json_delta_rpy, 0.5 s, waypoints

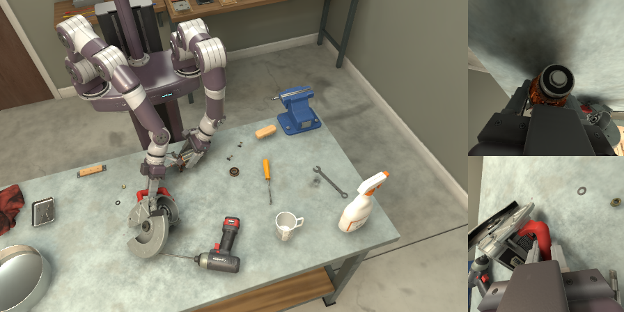R 476 -79 964, 45 -39 -80, -89 -29 -36, 22. L 346 81 943, 9 -62 -78, 99 13 0, 62. Base. Camera 1210 42 2007, -60 16 -78, 30 95 -3

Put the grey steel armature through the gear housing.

{"right": {"position": {"x": 0.3, "y": 1.0, "z": -0.9}, "rotation": {"roll": 0.0, "pitch": 0.2, "yaw": 0.7}, "grip": 0.00}, "left": {"position": {"x": -42.5, "y": 47.9, "z": 58.5}, "rotation": {"roll": 12.9, "pitch": 4.9, "yaw": -12.3}, "grip": 0.55}}
